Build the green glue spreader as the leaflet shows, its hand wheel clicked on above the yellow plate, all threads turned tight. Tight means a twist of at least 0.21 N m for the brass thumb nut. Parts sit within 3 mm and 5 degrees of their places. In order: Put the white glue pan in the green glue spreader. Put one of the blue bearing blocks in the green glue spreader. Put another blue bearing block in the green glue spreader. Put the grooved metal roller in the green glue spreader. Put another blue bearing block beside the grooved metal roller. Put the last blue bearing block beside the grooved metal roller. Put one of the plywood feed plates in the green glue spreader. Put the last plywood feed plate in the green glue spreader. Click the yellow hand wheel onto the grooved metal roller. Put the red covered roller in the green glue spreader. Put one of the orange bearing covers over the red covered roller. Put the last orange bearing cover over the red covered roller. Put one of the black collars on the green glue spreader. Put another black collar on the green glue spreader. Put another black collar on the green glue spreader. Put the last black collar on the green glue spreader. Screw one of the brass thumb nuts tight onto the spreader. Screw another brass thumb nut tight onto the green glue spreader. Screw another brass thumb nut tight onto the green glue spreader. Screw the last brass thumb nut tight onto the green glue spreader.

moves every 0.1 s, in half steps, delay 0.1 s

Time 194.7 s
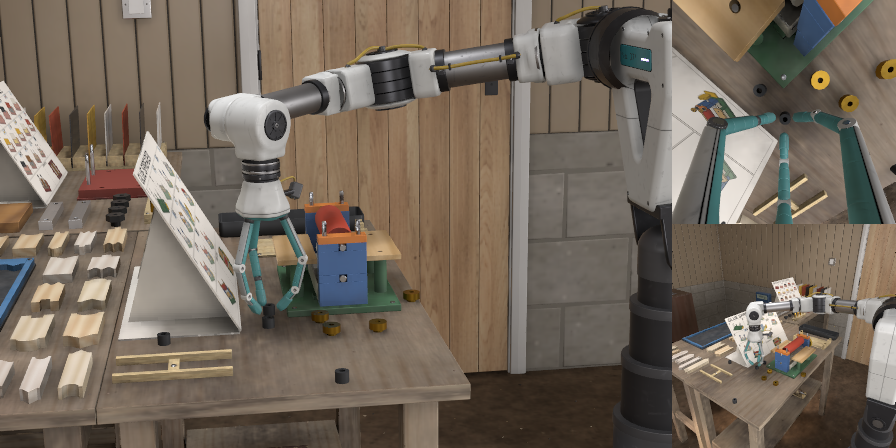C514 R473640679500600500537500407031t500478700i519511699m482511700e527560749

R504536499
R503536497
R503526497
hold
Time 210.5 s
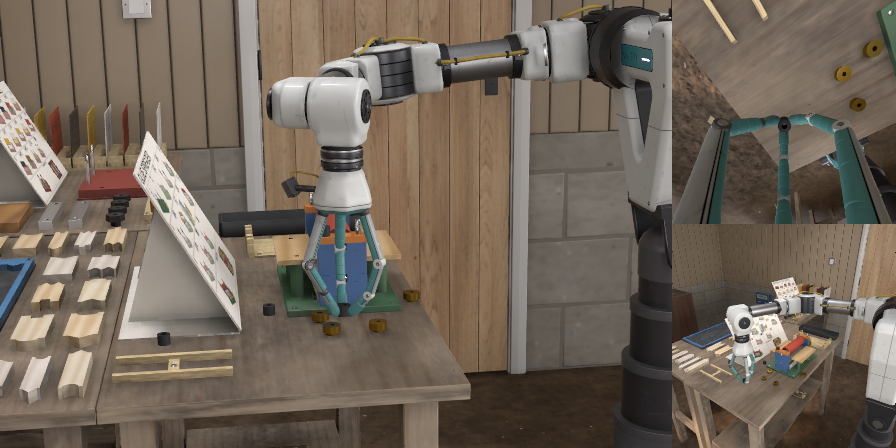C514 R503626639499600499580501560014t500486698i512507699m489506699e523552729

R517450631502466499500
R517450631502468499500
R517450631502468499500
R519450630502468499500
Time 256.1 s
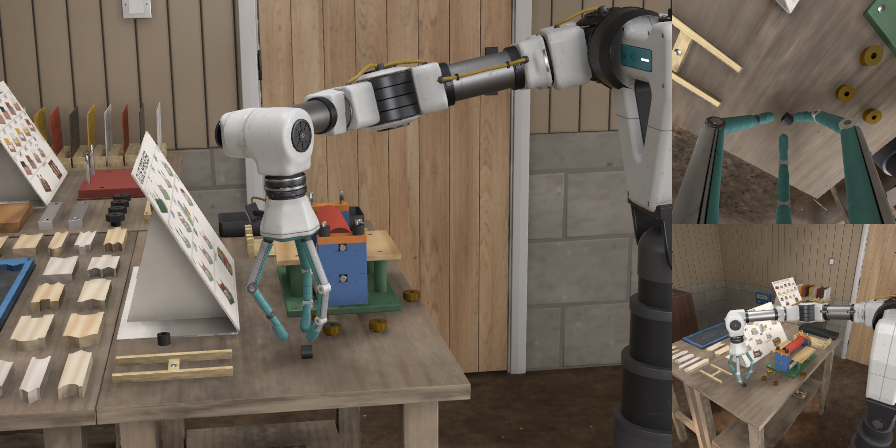C514 R487639642506600500598494518034t500476699i520512699m479511699e525565720

hold
hold
hold
hold
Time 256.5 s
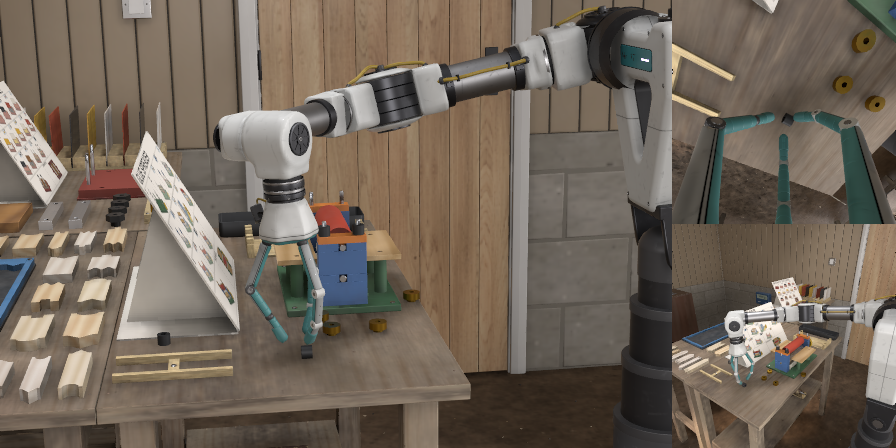C514 R486640642507600500599493508034t500476699i520512699m479511699e525565720

R503512500500504503500
R503526500500506503500
R503538503
R501538502
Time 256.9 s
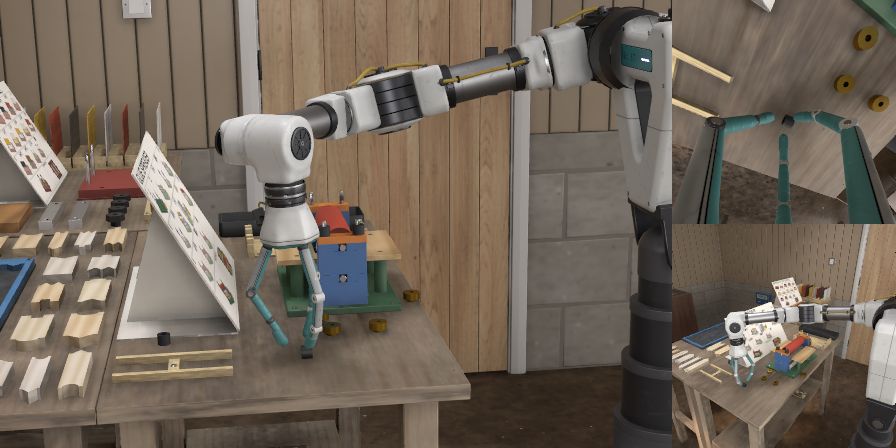C514 R486643642506600500600494506034t500476699i520512699m479511699e525566720

R503528500
hold
hold
Rt500503500i499499500m502499500
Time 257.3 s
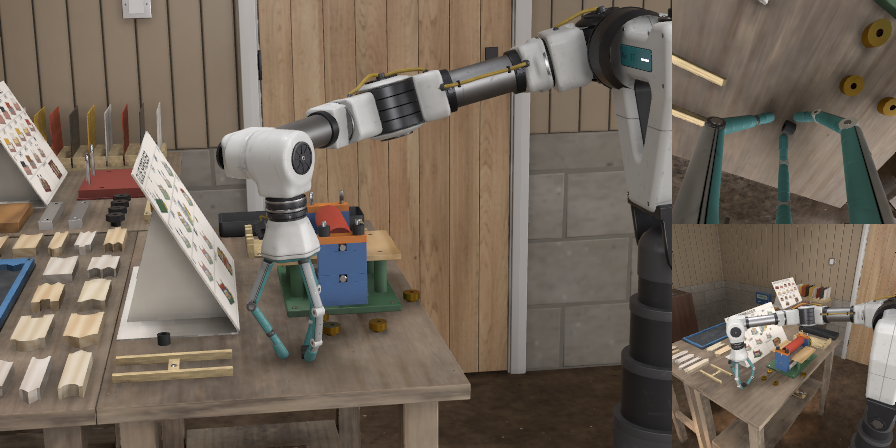C514 R487647642506600500600494506034t500476699i520512699m479511699e526568720

Rt500508500i494496500m507497500
Rt500511500i491494500m510495500
Rt500504499i495497499m505497499
Rt500506498i492495497m508495497
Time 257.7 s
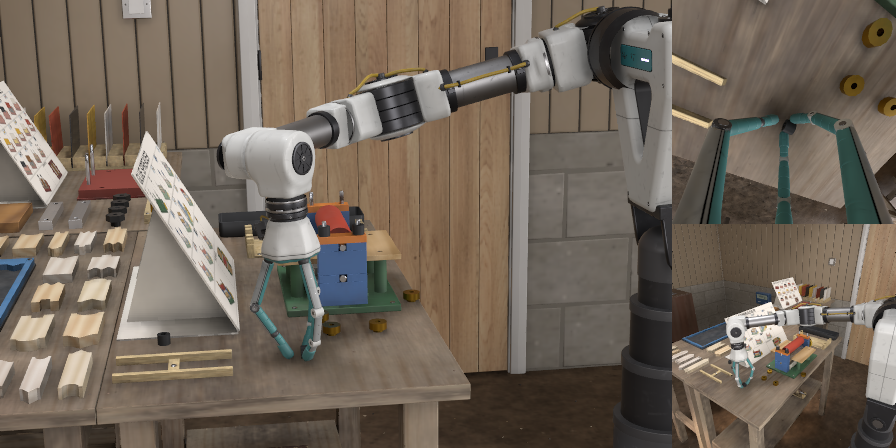C514 R487647642506600500600494506018t500486699i515507699m486508699e526568720

hold
Rt500505499i491496498m509496498
hold
hold
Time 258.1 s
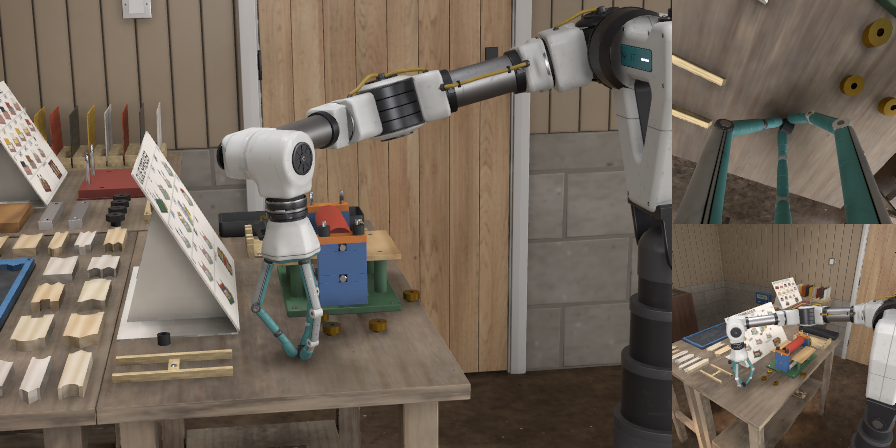C514 R487647642506600500600494506012t500491697i514505699m486504699e526568720

hold
hold
hold
hold
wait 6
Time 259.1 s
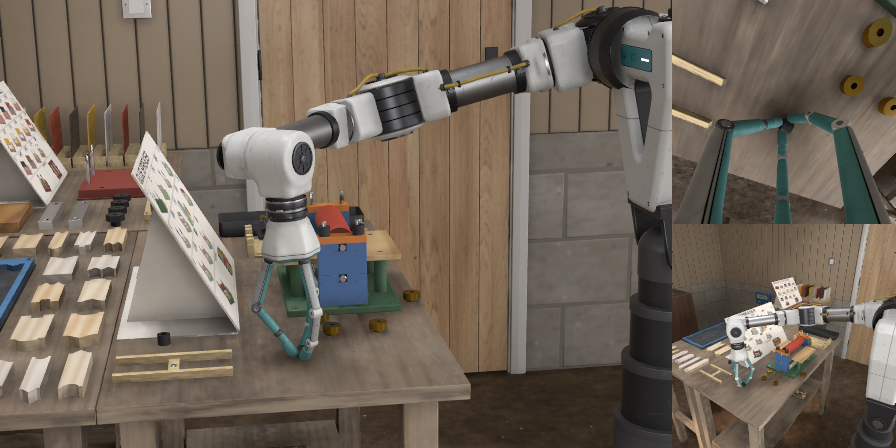C514 R487647642506600500600494506012t500491697i514505699m486504699e526568720

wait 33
R506498498499500511500
R510496499499500523500
R514496501498500534500
R517494501498500537500
R517496498496500538500
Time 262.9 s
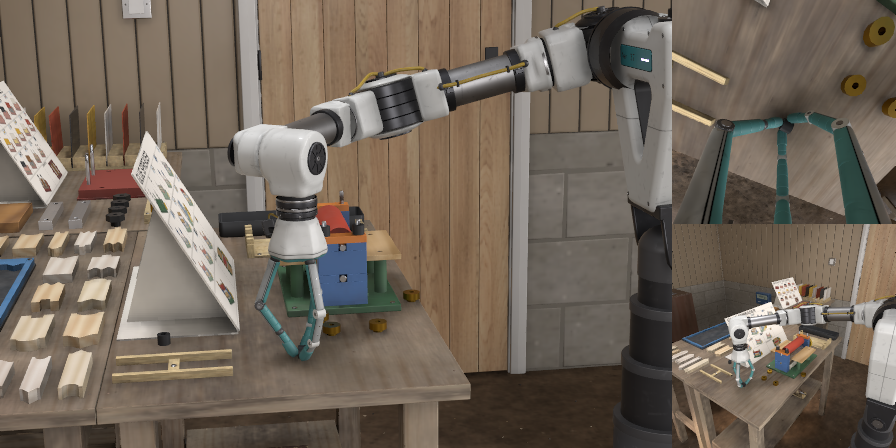C514 R487647642494600500600506506012t500491697i514504699m487504699e525568726

R517496498498500537500
R517498498498500537500
R517498498499500538500
R517498498497500540500
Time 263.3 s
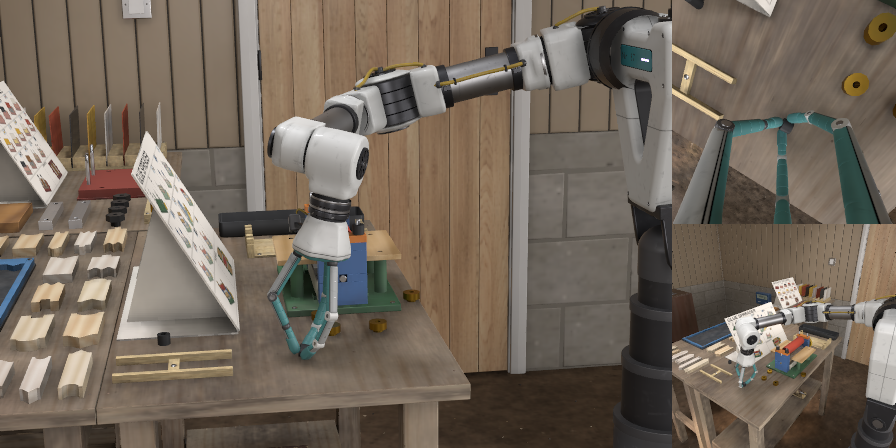C514 R488646642474597498596526505012t500491697i514504699m486504699e525566731

R517498501497500540500
R517500501497500540500
R516500500499500538500
R516502500499500538500
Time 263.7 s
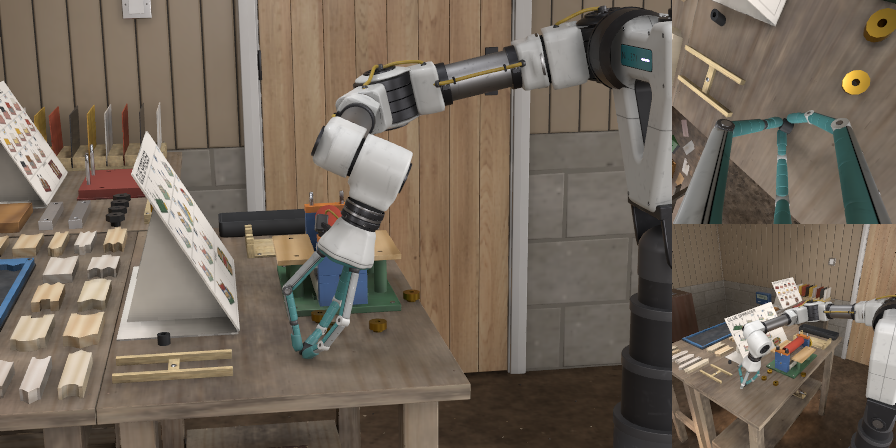C514 R489646642454589497589546505012t500491697i514504699m486504699e525566732

R517502498498500537500
R517504498498500537500
R517504498496500538500
R516504497497500540500
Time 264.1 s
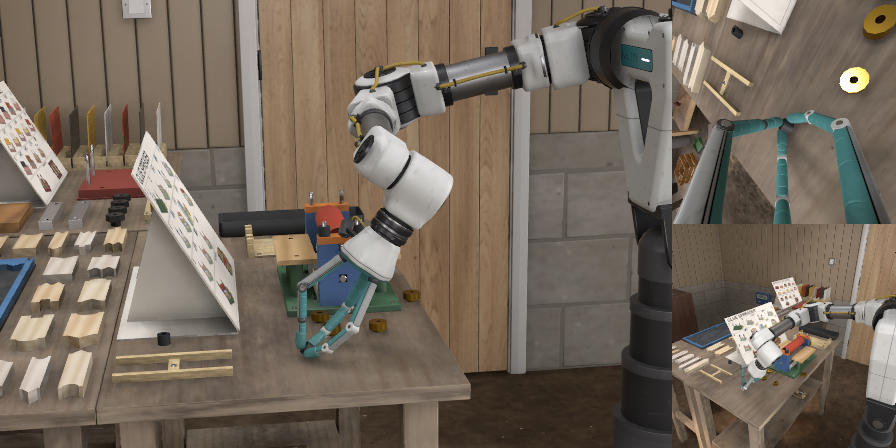C514 R490646643438578496578562504012t500491697i514504699m486504699e525567731

R514506498498500537500e502506475
R514504498498500528500e499494472
R511502498e496484477
R510502499e497486484
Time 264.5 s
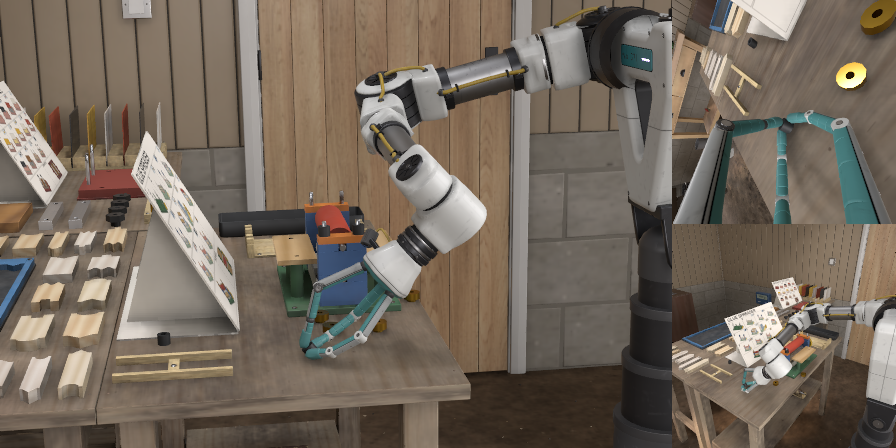C514 R491646642425565495565576504012t500491697i514504699m486503699e525567727

R508500501e499492493
R508500501
R508500501
R507502499
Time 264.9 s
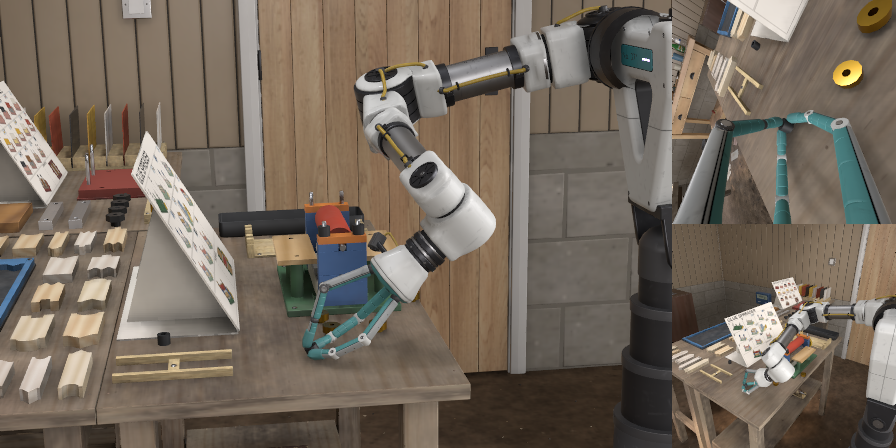C514 R491646642423564495564577503012t500491697i513504699m486503699e525566726

R507502499
R509500498i492500498
R510500499m508500498
Rt500501500
